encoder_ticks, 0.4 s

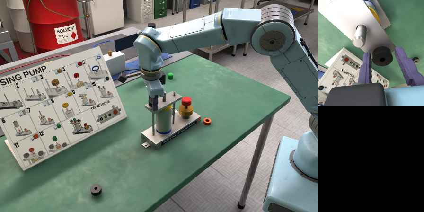R joints -29 36 -19 77 -11 82 122, 613 180 179, 0 0 -100, -69 72 0, 41. Torso joints 516. Base. Camera 241 816 693, 38 -71 -59, -88 -48 0
1714,2463,1829,2918,1919,2976,3438,41,516,0,0,2048

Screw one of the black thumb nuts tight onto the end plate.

1787,2473,1975,2879,1821,2993,2922,41,516,0,0,2048
